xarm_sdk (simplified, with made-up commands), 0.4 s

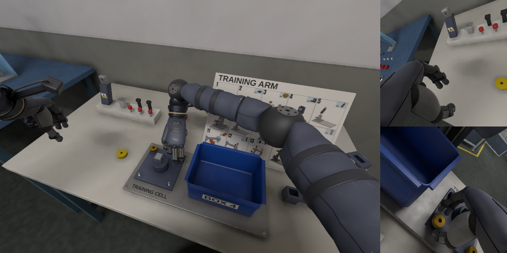R 477 52 50, 0 1 -100, -100 8 1, 36, tips 14 21 124, 24 72 126, 7 72 125, -10 40 66, -21 39 59. L 430 380 203, 1 0 -100, -91 -42 0, 38, tips 15 -20 124, 24 -73 125, 6 -73 125, -10 -40 66, -22 -39 60. Base. Head 2 44. Camera 132 4 523, 72 3 -70, 4 -100 0
right.set_servo_cartesian([477.2, 51.6, 50.2, 179.7, 0.7, -94.7])
right.set_gripper_position(316)
right.move_thumb(14.4, 21.4, 124.2)
right.move_index(24.0, 71.8, 125.7)
right.move_middle(6.6, 72.3, 125.4)
right.move_ring(-9.6, 40.2, 66.0)
right.move_little(-21.0, 38.8, 59.4)
left.set_servo_cartesian([430.0, 379.9, 202.5, -179.7, -0.1, -65.0])
left.set_gripper_position(335)
left.move_thumb(15.3, -20.2, 124.0)
left.move_index(23.9, -73.1, 125.4)
left.move_middle(6.2, -73.0, 124.9)
left.move_ring(-9.9, -40.1, 65.7)
left.move_little(-21.5, -38.8, 60.0)
base.move(0.0, 0.0, 0.0)
head.move(2.1, 44.3)

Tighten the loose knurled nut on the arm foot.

right.set_servo_cartesian([477.5, 50.6, 44.1, 179.9, 0.1, -86.1])
right.set_gripper_position(189)
right.move_thumb(15.0, 28.7, 124.2)
right.move_index(24.0, 61.6, 125.8)
right.move_middle(6.6, 63.8, 125.5)
right.move_ring(-9.6, 40.2, 66.1)
right.move_little(-20.8, 38.8, 59.4)
left.set_servo_cartesian([430.1, 379.5, 202.6, -179.7, -0.1, -65.1])
left.set_gripper_position(338)
left.move_thumb(15.2, -20.3, 124.0)
left.move_index(23.8, -72.4, 125.4)
left.move_middle(6.2, -73.9, 124.9)
left.move_ring(-9.9, -40.0, 65.8)
left.move_little(-21.1, -38.8, 59.5)
